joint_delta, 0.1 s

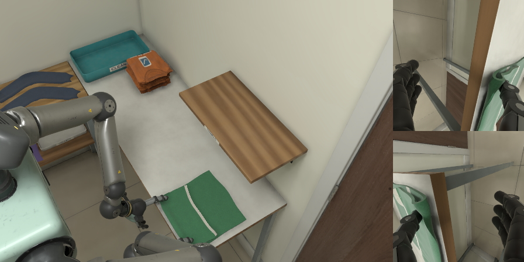R joints 69 15 -136 107 -38 -74 -8, 420 -96 736, 65 -1 -76, -76 1 -65, 114, tips 0 -67 145, 23 64 147, 0 64 146, -23 64 147. L joints 70 17 -140 107 -23 -73 -20, 425 104 732, 65 -1 -76, 76 0 65, 125, tips 0 73 145, 23 -70 147, 0 -70 147, -23 -70 147. Torso joints 795. Base. Camera 179 -581 2130, 34 52 -78, 84 -54 1

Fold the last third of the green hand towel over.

R490504506506494489501485t500505501i500500500m500500500r500500500 L492502501507498490501485t500494502i500500500m500500500r500500500 B500500500
